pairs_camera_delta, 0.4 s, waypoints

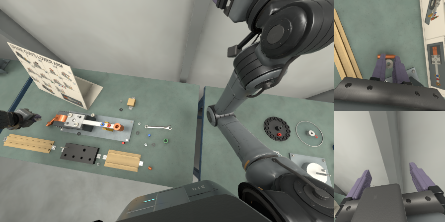R 154 -303 260, -21 -88 44, 98 -20 7, 94. L -739 40 622, -35 2 94, 63 -74 25, 20. Base. Camera 721, 0 -31 -95

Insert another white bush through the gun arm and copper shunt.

R: position x=+0 y=+0 z=+0 | L: position x=+135 y=-7 z=-85 rotation rx=-0.4 ry=+0.4 rz=-0.5 grip=-20 | base forward=+0 left=+0 turn_left=+0.0
